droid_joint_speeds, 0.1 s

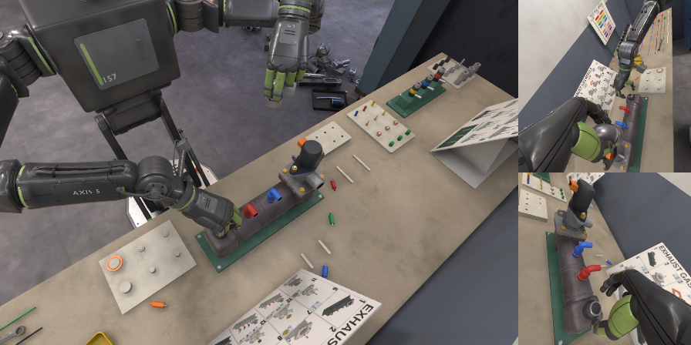R joints 95 26 -103 95 75 -46 32, 525 4 170, 0 -1 -100, 70 71 -1, 50, tips 15 14 124, 24 79 125, 6 79 125, -10 40 67, -21 39 59. L joints 84 57 -41 111 97 -96 10, 421 226 403, 0 0 -100, -71 70 0, 24, tips 15 -27 124, 24 -65 125, 7 -66 126, -10 -43 55, -22 -42 50. Torso joints 443. Base. Camera 772 -100 821, -40 35 -85, 58 81 6

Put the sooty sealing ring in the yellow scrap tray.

[-0.14, -0.01, -0.04, -0.05, -0.14, 0.09, 0.01, 0.47, 0.000, 0.000, 0.000, 0.000, 0.000, 0.000, 0.000, 0.000, 0.000, 0.000, 0.000, 0.000, 0.000, 0.000, 0.000, 0.00, 0.00, 0.00, 0.00, 0.00, 0.00, 0.00, 0.91, 0.000, 0.000, 0.000, 0.000, 0.000, 0.000, 0.000, 0.000, 0.000, 0.000, 0.000, 0.000, 0.000, 0.000, 0.000, 0.000, 0.000, 0.000, 0.00]
